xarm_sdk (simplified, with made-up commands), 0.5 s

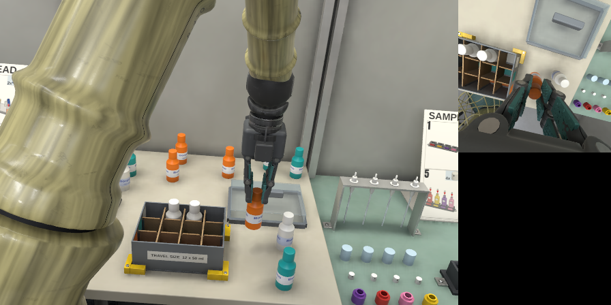R 473 -661 158, 1 0 -100, -38 -92 0, 20. Camera -192 -316 639, 81 -34 -47, -35 -93 7
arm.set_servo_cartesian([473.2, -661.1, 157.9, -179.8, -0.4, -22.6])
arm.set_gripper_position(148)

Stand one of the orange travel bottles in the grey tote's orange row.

arm.set_servo_cartesian([454.0, -591.4, 209.4, -179.8, -0.4, -22.1])
arm.set_gripper_position(0)
